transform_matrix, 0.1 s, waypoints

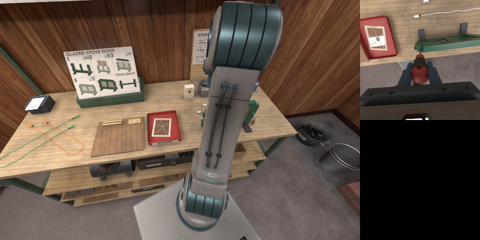R 428 -298 350, -1 0 -100, -36 -93 0, 31. Base. Head -28 50. Camera -9 114 778, 57 -30 -77, -47 -88 0
matrix: 0.933 -0.359 -0.009 0.428 -0.359 -0.933 0.000 -0.298 -0.009 0.003 -1.000 0.350; gripper: 0.031
base: 0.000 0.000 0.000
head: -0.489 0.872

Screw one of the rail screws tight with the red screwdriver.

matrix: 0.875 -0.484 -0.007 0.429 -0.484 -0.875 0.002 -0.298 -0.007 0.002 -1.000 0.350; gripper: 0.022
head: -0.484 0.871
